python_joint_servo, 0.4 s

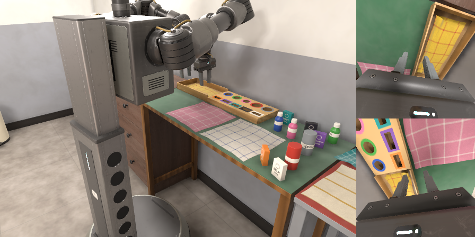R joints 106 0 -110 94 -70 10 102, 508 -14 127, 7 -2 -100, -99 15 -7, 40. L joints 108 19 -116 103 -65 8 74, 533 153 127, 8 -2 -100, 99 -15 8, 40. Torso joints 706. Base. Camera -485 -829 547, 62 64 -44, 71 -70 -2
right.servo_j([1.847, 0.001, -1.925, 1.645, -1.218, 0.177, 1.786])
right.gripper.move(0.040)
left.servo_j([1.893, 0.337, -2.030, 1.803, -1.139, 0.141, 1.295])
left.gripper.move(0.040)
torso.move(0.706)
base.move(0.000, 0.000, 0.000)

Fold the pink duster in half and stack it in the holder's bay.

right.servo_j([1.842, 0.216, -1.918, 2.016, -1.214, 0.089, 1.926])
left.servo_j([1.861, 0.170, -1.960, 1.901, -1.156, 0.132, 1.559])
